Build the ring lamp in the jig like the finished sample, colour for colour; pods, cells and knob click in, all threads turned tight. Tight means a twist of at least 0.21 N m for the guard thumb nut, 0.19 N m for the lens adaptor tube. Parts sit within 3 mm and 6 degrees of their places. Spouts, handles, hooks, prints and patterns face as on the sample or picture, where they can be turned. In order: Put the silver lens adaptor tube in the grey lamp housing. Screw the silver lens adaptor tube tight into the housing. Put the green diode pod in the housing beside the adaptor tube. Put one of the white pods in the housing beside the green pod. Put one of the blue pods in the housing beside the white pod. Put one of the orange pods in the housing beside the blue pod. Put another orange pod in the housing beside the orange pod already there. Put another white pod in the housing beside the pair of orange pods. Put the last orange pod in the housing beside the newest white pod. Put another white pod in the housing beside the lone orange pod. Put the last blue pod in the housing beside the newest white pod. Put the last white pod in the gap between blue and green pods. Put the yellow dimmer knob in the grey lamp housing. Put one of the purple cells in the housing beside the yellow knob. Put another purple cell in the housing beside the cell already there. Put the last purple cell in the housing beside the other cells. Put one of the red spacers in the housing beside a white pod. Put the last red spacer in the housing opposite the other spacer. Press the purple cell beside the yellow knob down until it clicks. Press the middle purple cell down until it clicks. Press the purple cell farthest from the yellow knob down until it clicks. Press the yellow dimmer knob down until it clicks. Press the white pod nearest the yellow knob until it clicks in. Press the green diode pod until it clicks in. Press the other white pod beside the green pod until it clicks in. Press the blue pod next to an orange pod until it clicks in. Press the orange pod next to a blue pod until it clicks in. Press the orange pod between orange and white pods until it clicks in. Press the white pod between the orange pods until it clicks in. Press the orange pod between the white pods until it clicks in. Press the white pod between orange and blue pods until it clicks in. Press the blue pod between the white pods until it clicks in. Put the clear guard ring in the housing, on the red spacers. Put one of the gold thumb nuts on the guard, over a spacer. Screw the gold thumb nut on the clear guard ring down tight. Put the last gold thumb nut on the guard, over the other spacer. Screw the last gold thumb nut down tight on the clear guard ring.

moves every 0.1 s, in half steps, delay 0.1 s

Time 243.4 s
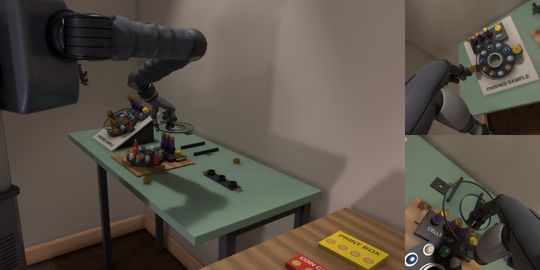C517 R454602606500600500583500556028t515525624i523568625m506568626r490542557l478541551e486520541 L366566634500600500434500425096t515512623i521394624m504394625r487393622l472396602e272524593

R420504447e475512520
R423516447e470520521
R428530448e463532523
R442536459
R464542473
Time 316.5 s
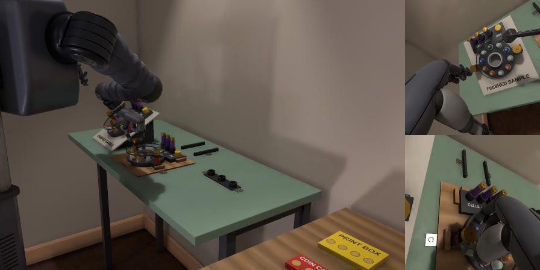C517 R430616616501600500595499532014t516527624i515567625m507545562r490543556l478542551e460552547 L366565634500600500434501425096t515512623i521394624m504394625r487393622l472396602e272523592

R501500499500392500500t499497500i500503500
R500500500499392501500t499497500m500500501r500500501e589464464
R499500499499392501500i500502500m500499505r500497503l500499504
R499500499500392503500i500502500m500499506r500498506l500499503e568456468
R500498500500394503500m500500506r500499504l501497504
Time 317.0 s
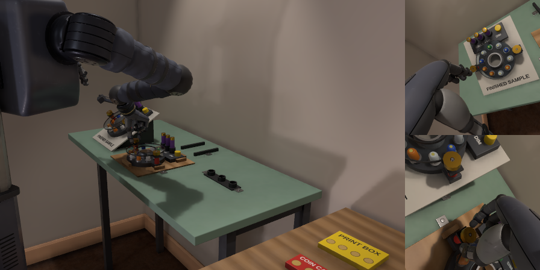C517 R429616616501600499525500597020t515523624i515570625m507544565r490541558l478541553e482542538 L366565634500600500434501425096t515512623i521394624m504394625r487393622l472396602e272523592

R501498501500412503500m500500506r500500503l501499504e531444497
R501498501500432503500m500499505r500500502l501499504e511438514
R500498500501444501500m500500502r500500502
R499498501501448501500m499500502r500500502l500500502
R501498501500452500500r500500502
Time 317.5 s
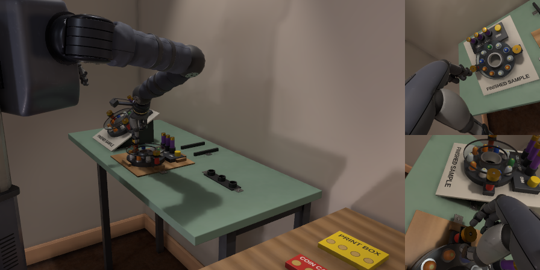C517 R429616615501600500456500590020t515522624i515572625m507544572r490540563l479539558e485528541 L366565634500600500434500425096t515512623i521394624m504394625r487393622l472396602e272524592

R503496506500458500500m500500502r500500502e493498507
R500500503500460500500r500500502
R500502497499460501500e505564477
R500500497500458500500e498568479
R501500499500446500500e482572487
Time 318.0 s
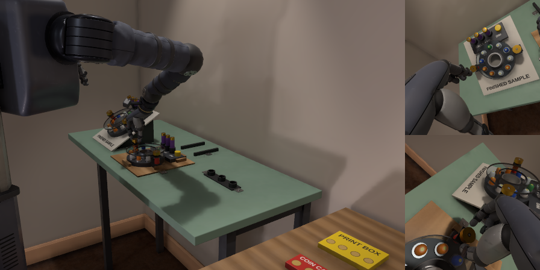C517 R430616616501600500426501567020t515522624i515572625m507544574r490540566l479539559e484536539 L366565634500600500434501425096t515512623i521394624m504394625r487393622l472396602e272523592

R500500500500430500500e460570503
R499502499500418500500
R499500499500410500500
R499498501500410500500
R499500499500438500500
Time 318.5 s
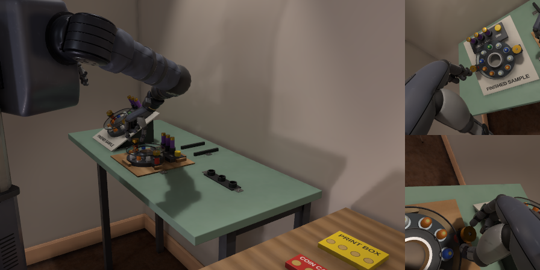C517 R430616616500600500400500504020t515522624i515572625m507544574r490540566l479539559e468546547 L366565634500600500434500425096t515512623i521394624m504394625r487393622l472396602e272524593

R499498499500472500500
hold
hold
hold
hold
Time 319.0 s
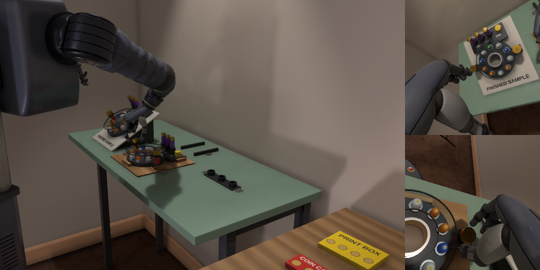C517 R430616616500600500401500483020t515522624i515572625m507544574r490540566l479539559e463545550 L366565634500600500434501425096t515512623i521394624m504394625r487393622l472396602e272524593

R500500500501504499500t500504500i500496500
R501500499501506499500
R503500497500506500500i500496500
R503500497500508500500t500503500i500496500
R501500499500518500500t500503500i500496500
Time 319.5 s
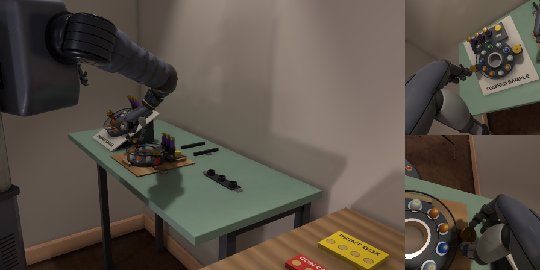C517 R430616615500600500401500487015t515526624i515568625m507544574r490540566l479539559e466545548 L366565634500600500434501425096t515512623i521394624m504394625r487393622l472396602e272524593

R500500500500532500500i500501500
R500500500500560500500i500497499e563502459
R501500499500584500500t501510498i502488497m500500498r500500498l500500498
R503500497501586501500t502519494i503480494m500500497r500500497l501500497
R501500499501576501500t502520493i503479493m500500497e552480467
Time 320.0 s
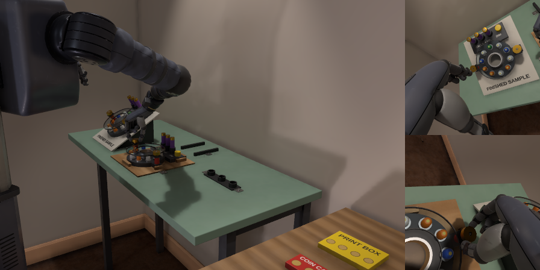C517 R430616616501600500407501537011t514529624i516566625m507544573r490540565l478539558e481545538 L366565634500600500434500425096t515512623i521394624m504394625r487393622l472396602e272523592

R500500500500568500500t503520493i503477492m500500497r500500497l501501497
R500500500500564500500m500500497r500500497e525476489
R501500499500560500500m500500497l500500498
R500500497500560500500i504479493m500500497r500500497l500500498
R500500497500562500500
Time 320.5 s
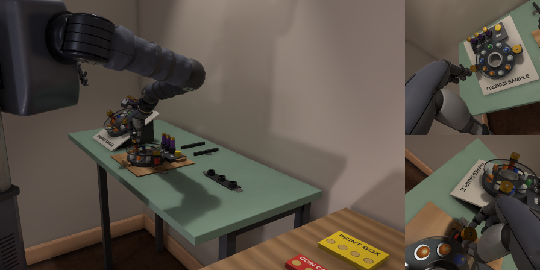C517 R430616615501600500444501583010t514530624i515565625m507544569r491540561l479540555e487541534 L366565634500600500434500425096t515512623i521394624m504394625r487393622l472396602e272523592

R500500497500570500500m500500497r500501497l500501498
R500500500500582500500
R500500500500592500500t504519494i502477492m500500497r499501498l500501498
R500500500500600500500
R500500500499606499500
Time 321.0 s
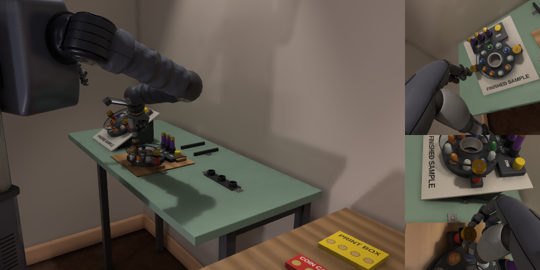C517 R430616615499600500513500599010t515530624i516565625m507544565r490541557l479541552e480553533 L366565634500600500434500425096t515512623i521394624m504394625r487393622l472396602e272523593

R500500500499610499500i503479492m500501498r500501499l500501499e417538536
R501500499500610497500i503480493
R500500497499610499500t503519494i503481494r500502499e403514545
R499500496497610500500i503482494e408480559
R500500497499608499500e411460561
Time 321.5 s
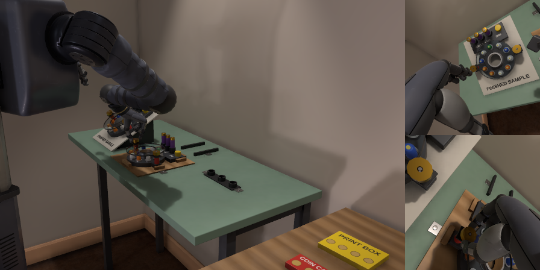C517 R430616616499600501590501543011t516529624i515565625m507545562r490543556l478542551e457558545 L366565634500600500434501425096t515512623i521394624m504394625r487393622l472396602e272523593

R500500497499584499500t501518495i503482494e430464546
R500500497499542499500t501517495i503483494
hold
hold
hold
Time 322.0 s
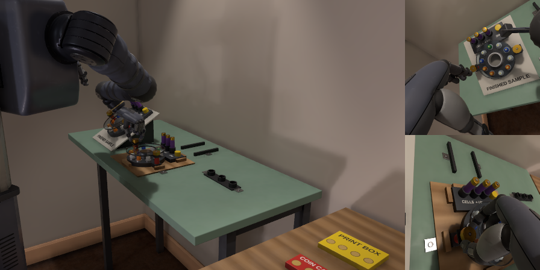C517 R430616615500600500600500496011t516529624i515564625m507545562r490543556l478542551e448553550 L366565634500600500434500425096t515512623i521394624m504394625r487393622l472396602e272523592

Rt501519494i503481494
R500500500500492500500t500510497i501490497
R499500501500476500500t500499500i499500500
R500498503500450500500t500498500i500501500
R500500503500420500500t500497500i501502500e578488481
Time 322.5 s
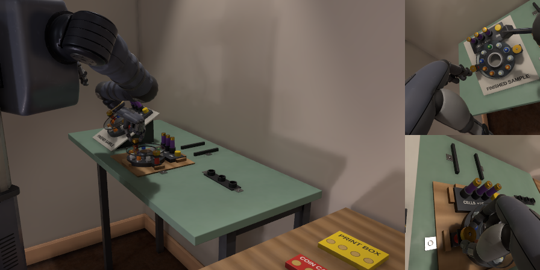C517 R429616616500600500600500509012t516528624i515566625m507545562r490543556l478542551e453553549 L366565634500600500434501425096t515512623i521394624m504394625r487393622l472396602e272523592

R501500501500400500500t500496500i501503500
R501500499500392500500t499494500i500505500m500499503r500499502l500499501
R501498499499392501500m500499506r500497503l501497503e593464465
R501498499499392501500t499497500r500499505l500499504
R500498500500392503500m500500506r500499503l500499503e575456467
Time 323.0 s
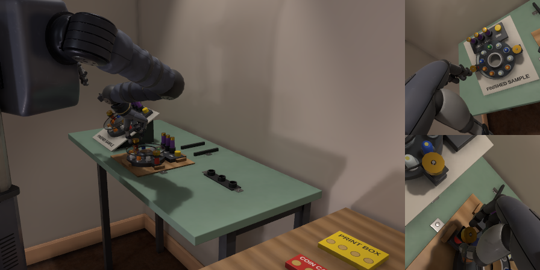C517 R430616616501600499552500585021t516522624i515571625m507544566r490541558l478540553e477546541 L366565634500600500434501425096t515512623i521394624m504394625r487393622l472396602e272523592

R500500500500392503500t499500500m499500506r500501505l501499506
R500498500501404501500r500499505e541448487
R500498503501424501500t500501500r500499505
R500498503500440503500m500500502e503436520
R501500501499444501500
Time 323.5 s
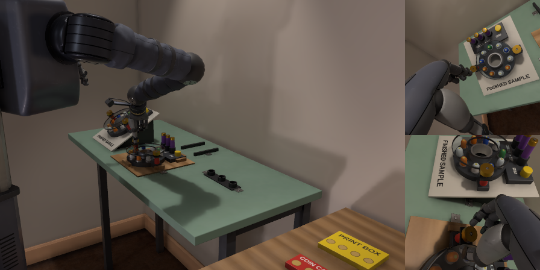C517 R429616615501600500470501595021t515521624i515572625m506544573r490540565l479539559e486532539 L366565634500600500434501425096t515512623i521394624m504394625r487393622l472396602e272523592

R503498503500450500500
R501498504501456501500e492486511
R501498501501460501500e504528490
R500498500500460500500e507556479
R501500499500460500500e503564477
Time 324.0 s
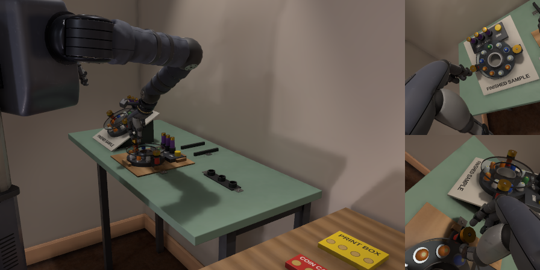C517 R430616616500600500434500575021t515522624i515572625m506544574r490540566l479539559e485531540 L366565634500600500434501425096t515512623i521394624m504394625r487393622l472396602e272523592

R501500499500454500500e490566487
R500500500500438500500e470572496
R497500500500422500500e448562513
R499502499500414500500
R500500500500408500500
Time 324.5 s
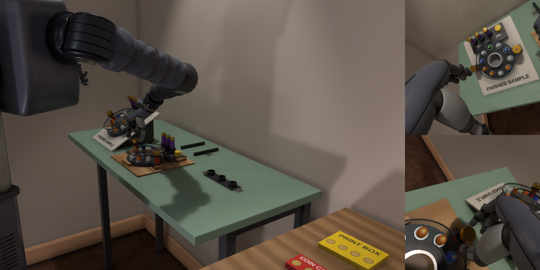C517 R430616616500600500404500528021t515522624i515572625m506544574r490540566l479539559e475546542 L366565634500600500434500425096t515512623i521394624m504394625r487393622l472396602e272523592

R499500499500420500500
R499498499500456500500
R501498499500486497500
hold
R503500500
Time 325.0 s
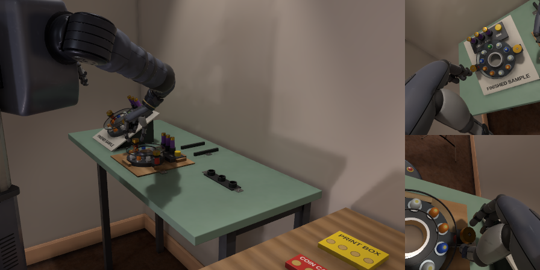C517 R429616616500600500401500484021t515522624i515572625m506544574r490540566l479539559e463545550 L366565634500600500434501425096t515512623i521394624m504394625r487393622l472396602e272523593

hold
hold
R500500500500502500500t500504500i500495500
R501500496500504500500
R501500496500506500500t500504500i500495500
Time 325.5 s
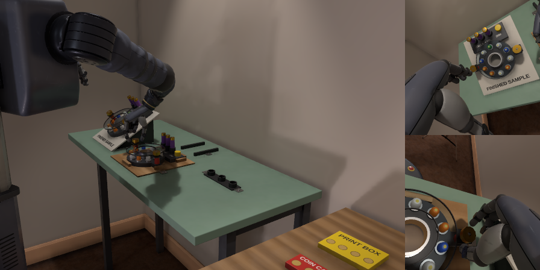C517 R430616616500600500401500485018t515524624i515570626m506544574r490540566l479539559e464545549 L366565634500600500434501425096t515512623i521394624m504394625r487393622l472396602e272523592

R501500499500510500500t500504500i500495500
R500500500500518500500
R500500500500532500500t500503500i500499500
R501500499500560500500t500504499i500494498m500500499e569502456
R501500499501586501500t502513496i502486495m500500497r500500497l500501498
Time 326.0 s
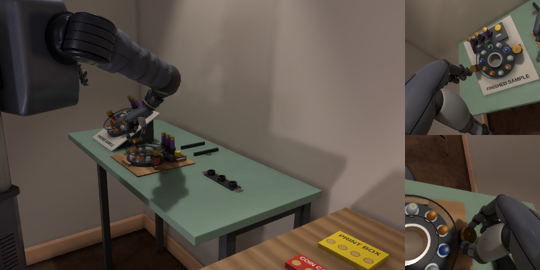C517 R430616616501600500400501505013t515527624i516566626m506544574r490540566l479539559e473546543 L366565634500600500434501425096t515512623i521394624m504394625r487393622l472396602e272523592

R501500499501586501500t503521493i503478492l500500497
R501500499501574501500i503478492m500500497r500500497e551478469
R501500499501568499500i503478492m500500497r500500497l501501498
R501498499500564500500m500500497r500500497l501501498e528476486
R501498499500560500500m500500497r500500497l501501498
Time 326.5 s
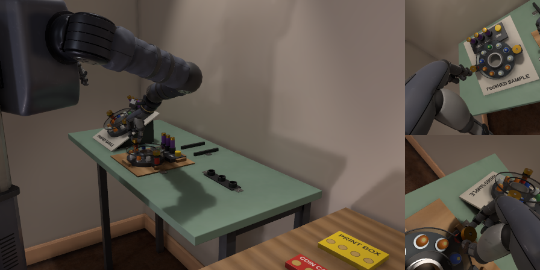C517 R430616616501600500428501569010t514530624i515565625m506544570r490540562l479540556e486541535 L366565634500600500434500425096t515512623i521394624m504394625r487393622l472396602e272523592

R501500499500560500500t503520494m500500497r500500497l500500498
R500500497500562500500
R500500497501570499500m500500497r500501497l500500498
R500500500501580499500
R501500501501592499500m500500497l500501498
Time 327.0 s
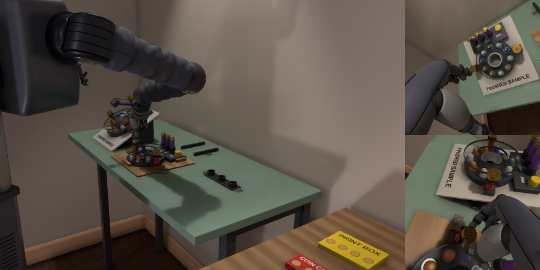C517 R430616615500600500479500598010t514530624i515565625m506544565r490541558l479540553e485547532 L366565634500600500434500425096t515512623i521394624m504394625r487393622l472396602e272523593

R503500500500602497500
R501500501500606497500m500501498r499501499e429548526
R501500501500608497500
R501498499500610497500e408530539
R501500499499610499500r500502499l500501500e404512546
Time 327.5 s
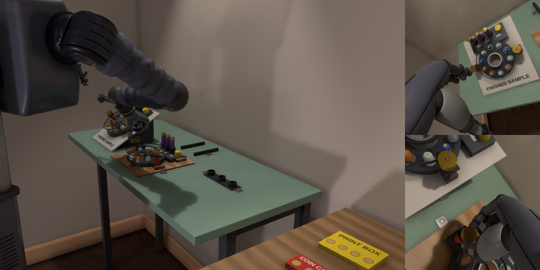C517 R430616616499600500566500575010t515529624i515565625m506545562r490542556l478541551e467559539 L366565634500600500434500425096t515512623i521394624m504394625r487393622l472396602e272523593

R500500497499608499500e410480557
R500500497499608499500e413460560
R500498500500584497500e430464546
R500498500500542497500
hold
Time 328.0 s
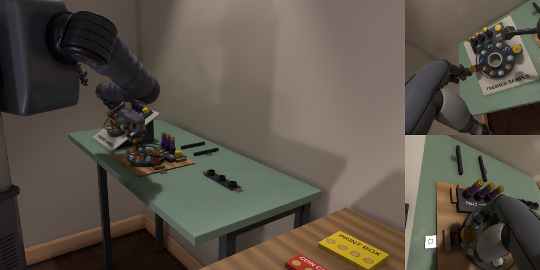C517 R430616616500600500600500498010t515529624i515564625m506545562r490543556l478542551e448554551 L366565634500600500434500425096t515512623i521394624m504394625r487393622l472396602e272524593

hold
hold
hold
R500500500500484500500t502515495i503484495
R500498500500464500500t501505499i501495499
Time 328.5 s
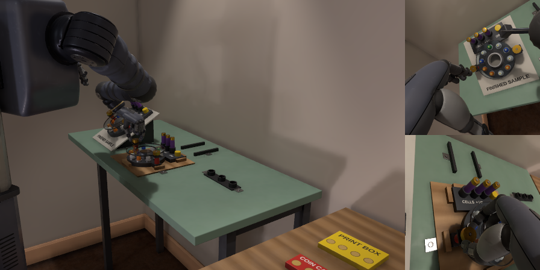C517 R430616616501600500600499497010t515529624i515564625m506545562r490543556l478542551e449554550 L366565634500600500434501425096t515512623i521394624m504394625r487393622l472396602e272524593

R501498501500434500500t500499500i500501500e564490484
R500500503500408500500t499498500i500502500
R500500500500394500500t499497500i500503500
R500500497499392501500t499496500i500504500e597470467
R501500499499392501500t499495500i500504500m500499505r500498504l501498503
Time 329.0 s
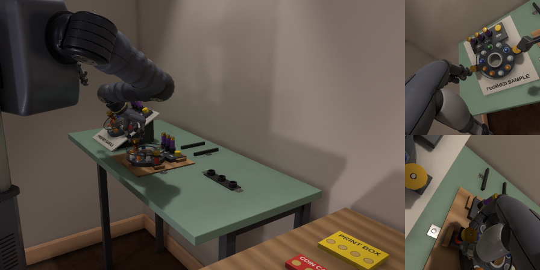C517 R430616616501600500575499566016t516526624i515568625m506545562r490543556l478542551e470549544 L366565634500600500434501425096t515512623i521394624m504394625r487393622l472396602e272523592

R500500500499390501500m500499506l500499503e579460465
R500500500499390501500t500498500m500501507r500498507l501498505e568452471
R500498500501396501500m500500506r500500504l500499503
R500498500501414501500m500500502r500500504e532448493
R500498500500432503500m500500502r500500502l500500502e511436514
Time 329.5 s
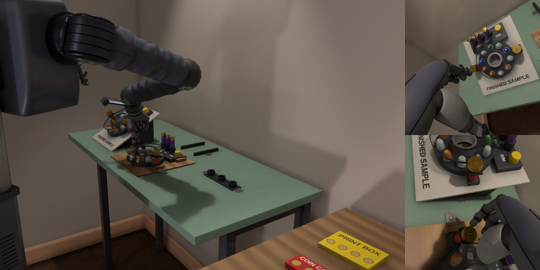C517 R430616615501600500488500599021t515522624i515572625m506544571r490541562l478540556e485537538 L366565634500600500434500425096t515512623i521394624m504394625r487393622l472396602e272523592

R501498501500442503500m500500502r500500502
R501498501499446501500m500499503r500500502
R500498503500454500500m500500502l501500502
R501498504501460501500m500500501r500499501e497502500
R500500500500460500500e507544482
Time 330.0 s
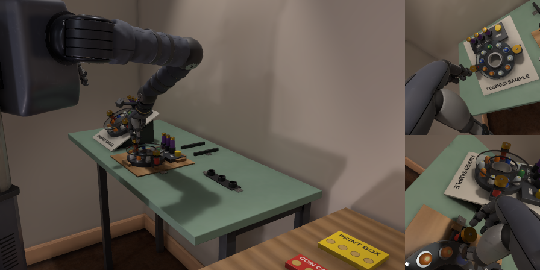C517 R430616616501600500442500582021t515522624i515572625m506544574r490541565l479539559e484526542 L366565634500600500434501425096t515512623i521394624m504394625r487393622l472396602e272523592

R500500497500458500500
R500500497500458500500e497564483
R500500500500446500500e482572487
R500502500500430500500e459572505
R500500500500418500500
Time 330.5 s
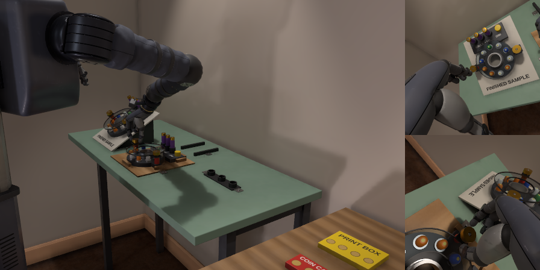C517 R430616616501600500413501549021t515522624i515572625m507544574r490540566l479539559e480544539 L366565634500600500434500425096t515512623i521394624m504394625r487393622l472396602e272523592

R500500500500412500500
R500500500500410500500
R497500497500436500500
R499498499500472500500
hold
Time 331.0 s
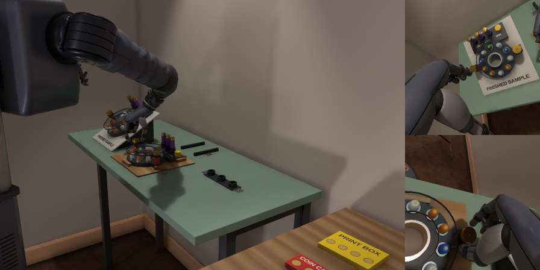C517 R429616616499600500401499484021t515522624i515572625m507544574r490540566l479539559e463545549 L366565634500600500434500425096t515512623i521394624m504394625r487393622l472396602e272523593

hold
hold
hold
R500500500500502497500t500505500i500495500
R501500499501504499500
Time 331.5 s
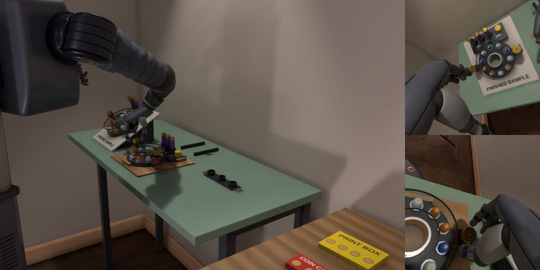C517 R430616616500600500401500484021t515522624i515572625m507544574r490540566l479539559e463545550 L366565634500600500434500425096t515512623i521394624m504394625r487393622l472396602e272523593

R503498497500506500500i500495500
R503500497500510500500t500504500i500495500
R501500499500520500500t500504500
R500500500500532500500t500502499i500496499
R501502501500560500500t501510497i502488496m500500498r500500498l500500498e563504459
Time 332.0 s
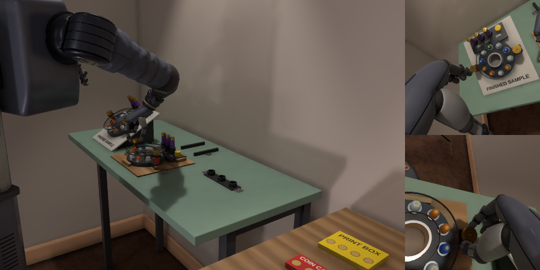C517 R430616615501600500400501496012t515527624i515566626m507544574r490540566l479539559e469546546 L366565634500600500434501425096t515512623i521394624m504394625r487393622l472396602e272523592

R503502500500584500500t502519494i503481493m500500497r500500497
R503500497501586501500t502522493i503480493m500500497l501500497
R501500499501576501500i503479493m500500497r500500497
R503500500500568500500t503520494m500500497r500500497l501500498e537470483
R503500500500564500500m500500497l500500498e527472490
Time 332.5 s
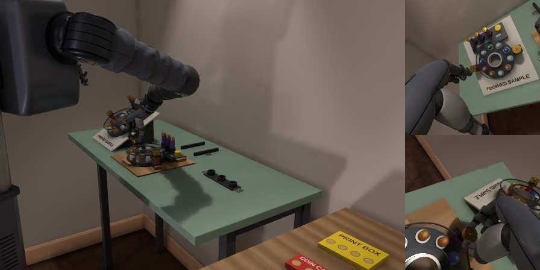C517 R430616615500600500420500560010t514530624i515565625m507544570r490540562l479540556e484543536 L366565634500600500434500425096t515512623i521394624m504394625r487393622l472396602e272523592

R501500499500560500500i503478492m500500497r500500497l500500498
R501500499500560500500
R501500499500562500500m500500497r500501497l500501498
R501500499500570500500
R503500500501582499500m500500497l500501498
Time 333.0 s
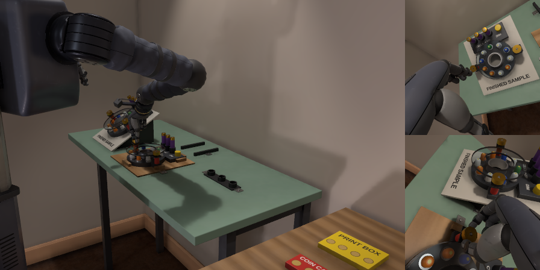C517 R430616615500600500465500594010t515530624i515565625m507544565r490540558l479540553e486544533 L366565634500600500434500425096t515512623i521394624m504394625r487393622l472396602e272524593

R503500500501592499500m500501498r499501498l500501498
R503500500500600500500
R503500500499606499500e429546526
R503500500499608499500r500502499
R501500499500608497500e408530539
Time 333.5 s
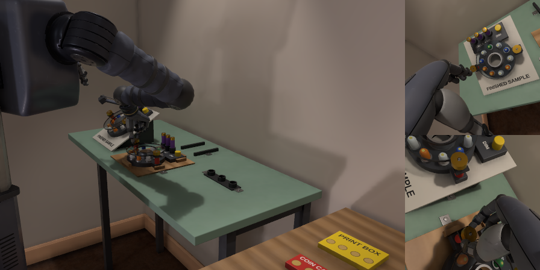C517 R430616616499600500550500587010t516530624i515565625m507545563r490541556l478541551e471558537 L366565634500600500434501425096t515512623i521394624m504394625r487393622l472396602e272523593

R501500499500608497500e406514545
R500500497499608499500e411480556
R501500496499608499500e414460559
R501500496499584499500e434462544
R501500496500542500500
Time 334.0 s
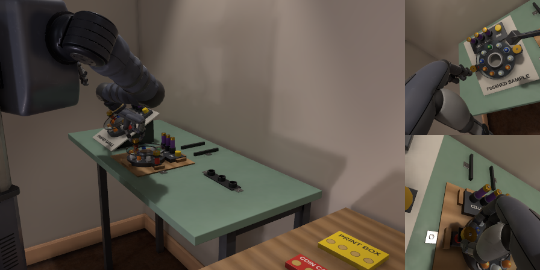C517 R430616616500600500600500506010t517529624i515564625m507545563r490543556l478541551e449554550 L366565634500600500434500425096t515512623i521394624m504394625r487393622l472396602e272524593

R503498497
R503500497500500500500
hold
hold
R500500500500482500500t500510497i502490497
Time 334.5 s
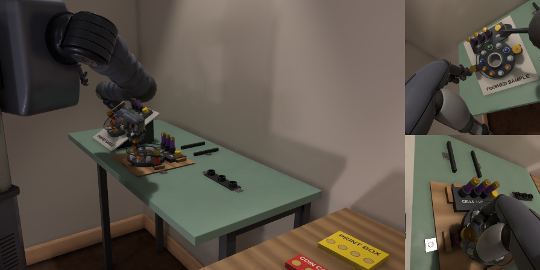C517 R430616616500600500600500496011t517529624i515564625m507545563r490543556l478541551e448553551 L366565634500600500434500425096t515512623i521394624m504394625r487393622l472396602e272524593

R500500500500462500500t500499500i500499500
R501500501500432500500t500498500i500501500
R501500501500406500500t499497500i500502500e589484475
R500500500500394500500t499497500i500503500
R500500500499392501500t499495500i500505500m500499503r500499502l500499501e597466467
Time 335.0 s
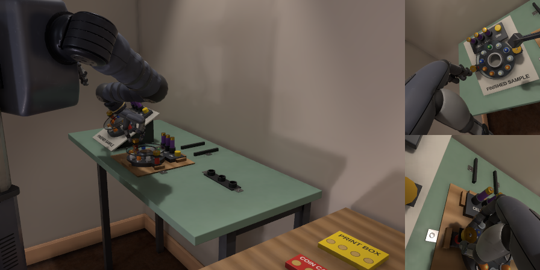C517 R430616616501600500587499550015t517526624i515567625m507545563r490543556l478541551e465551545 L366565634500600500434501425096t515512623i521394624m504394625r487393622l472396602e272523592

R501500499499392501500t498495500m500499506r500497503l501497503
R500498497500392503500t498497500r500498506l501498505e582462463
R499498499500390503500t499499500m499500506r500499504e569454470
R500498500501394501500m499500506l500500502
R500498500501412501500m500500502r500500502l500501503e532450493
